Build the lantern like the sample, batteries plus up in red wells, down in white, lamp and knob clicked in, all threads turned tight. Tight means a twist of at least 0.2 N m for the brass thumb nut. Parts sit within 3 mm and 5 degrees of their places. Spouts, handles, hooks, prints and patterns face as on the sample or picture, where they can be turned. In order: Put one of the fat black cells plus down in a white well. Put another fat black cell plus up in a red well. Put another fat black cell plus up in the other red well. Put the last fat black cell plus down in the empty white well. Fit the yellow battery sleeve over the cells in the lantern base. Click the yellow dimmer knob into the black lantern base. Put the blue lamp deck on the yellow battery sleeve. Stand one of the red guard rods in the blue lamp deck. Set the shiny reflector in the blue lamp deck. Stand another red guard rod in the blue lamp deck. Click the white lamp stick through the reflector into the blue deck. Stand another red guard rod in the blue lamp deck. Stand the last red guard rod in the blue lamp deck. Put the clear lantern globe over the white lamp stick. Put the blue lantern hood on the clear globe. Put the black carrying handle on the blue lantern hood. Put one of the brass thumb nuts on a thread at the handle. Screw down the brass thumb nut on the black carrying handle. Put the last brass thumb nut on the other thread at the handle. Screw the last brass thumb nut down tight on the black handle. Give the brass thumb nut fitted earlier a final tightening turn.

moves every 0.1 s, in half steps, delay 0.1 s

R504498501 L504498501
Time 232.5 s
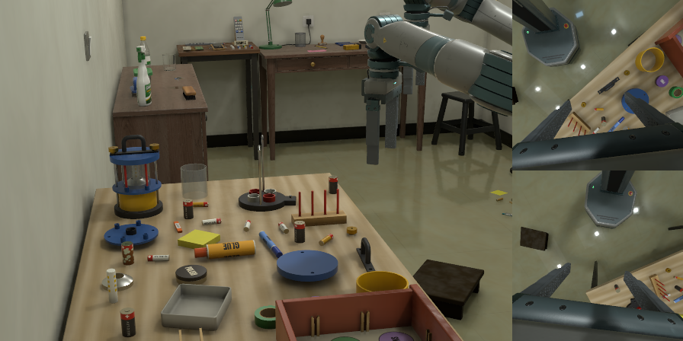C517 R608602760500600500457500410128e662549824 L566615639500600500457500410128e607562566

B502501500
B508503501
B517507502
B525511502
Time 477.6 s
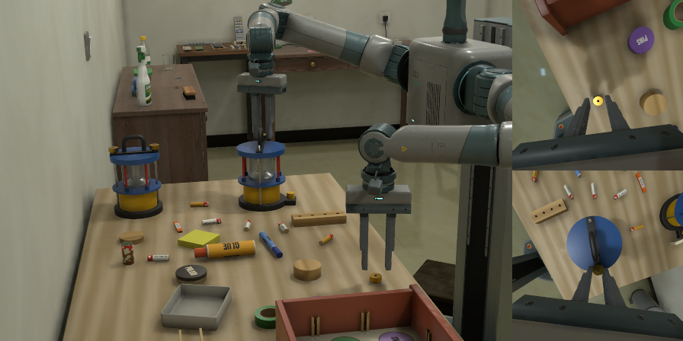C517 R501630745500600500411500546024e512558829 L558665600500600500400500508037e639591573

R508498497500600500500e505478491
R505498498500552500508
R501498503500478500500
R498498506500418500500
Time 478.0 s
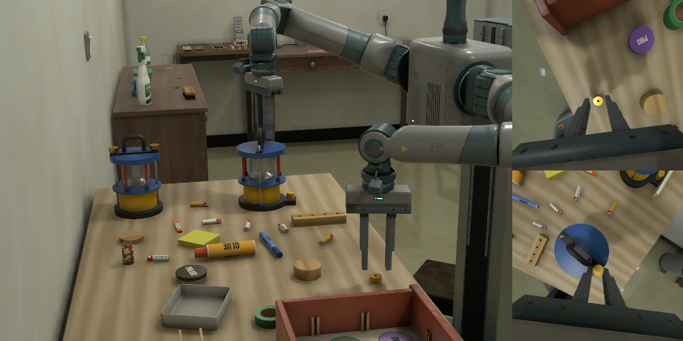C517 R502630744500600500452500588029e513554828 L558665600500600500400500508037e639591573

R494498510500376500500
R492500510500360500500e491532507
R491500507498354499500e493528508
R492500505498352499500
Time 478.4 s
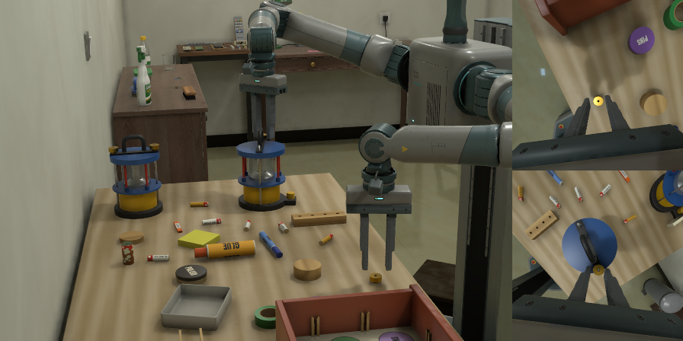C517 R502630744500600500414500551032e512558829 L558665600500600500400500508037e639591573

R490498503500352500500
R491498501500352500500
R493498497500354500500e490526492
R493500497500362500500e491522490
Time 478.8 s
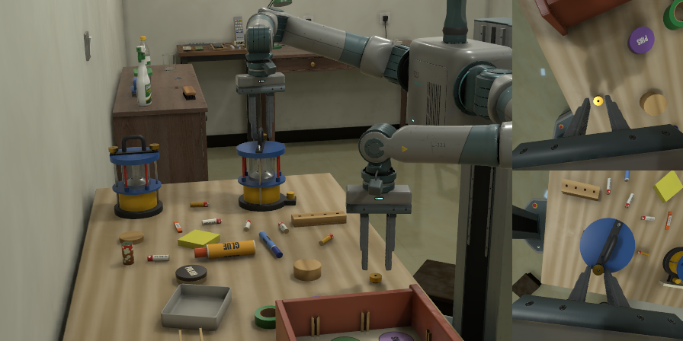C517 R500630745500600500404500472032e511562829 L558665600500600500400500508037e639591573

R496498499499398502500
R498498499500448500489
R503498503500522500500
R506500507500582500500
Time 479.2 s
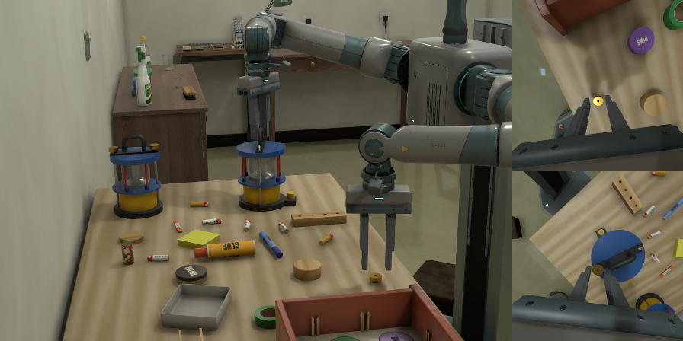C517 R499630744500600500438500421025e510565828 L558665600500600500400500508037e639591573

R508500507500624500500e507480505
R510498506500640500500e507474503
R513498505500646500500e508472501
R512500502500648500500e507474498
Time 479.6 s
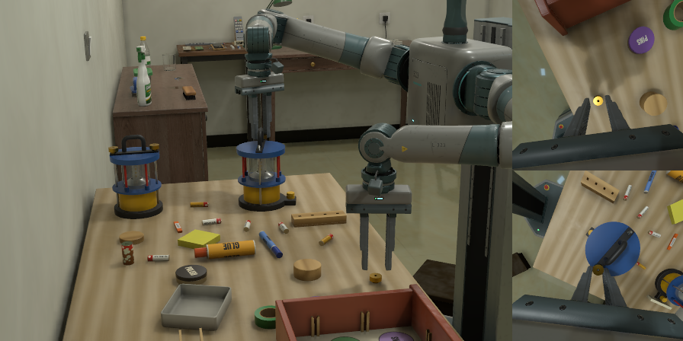C517 R500630745500600500407500464025e510562829 L558665600500600500400500508037e639591573

R513500501500648500500e508474497
R511500498500642500500e507474494
R510500497500616500500
R507498498500588500500
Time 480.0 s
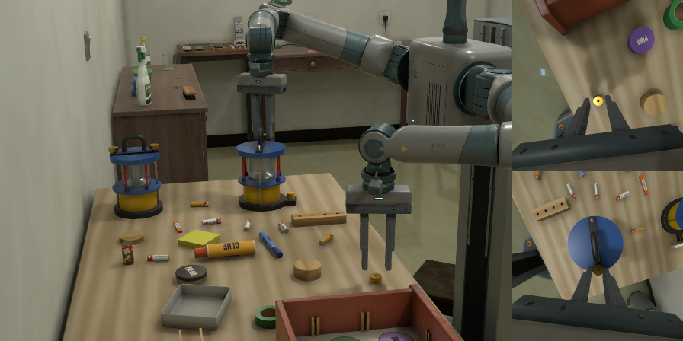C517 R501630745500600500410500543025e512558829 L558665600500600500400500508037e639591573

R507498498500564500500
R504498500500554500500
R504498500500548500500
R504498500500546500500
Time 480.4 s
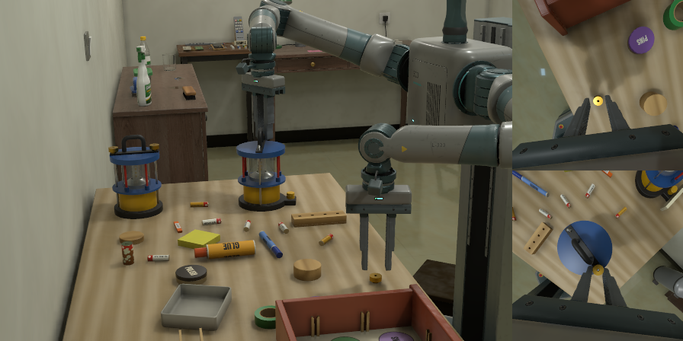C517 R502630744500600500437500578025e512555828 L558665600500600500400500508037e639591573

R504498500500534500500
R504498500500520500500
hold
hold
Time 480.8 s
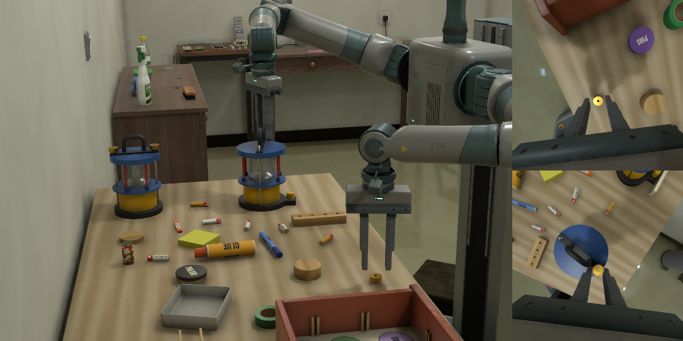C517 R502630744500600500455500589025e513554828 L558665600500600500400500508037e639591573

hold
hold
R501498503500500500500
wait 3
R502498501500500500510 L501514503
L500530504
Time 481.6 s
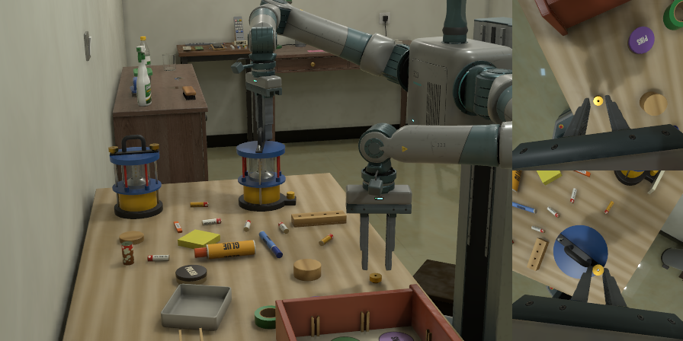C517 R502630744500600500456500590025e513554828 L558665600500600500400500508037e639591573

L500544504
L501544503
L501530503
hold
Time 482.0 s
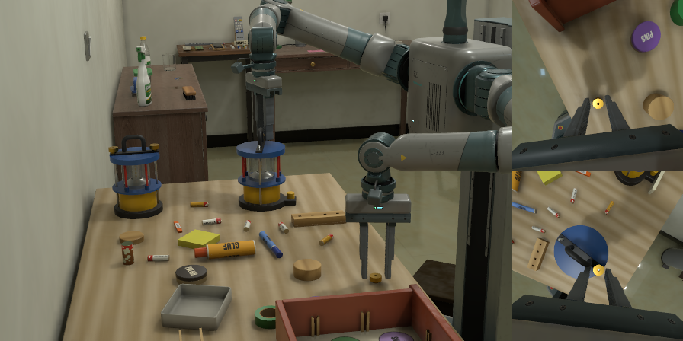C517 R502630743500600500456500590035e513554828 L558671600500600500400500508037e638592574

hold
L501498503500500500464
hold
hold
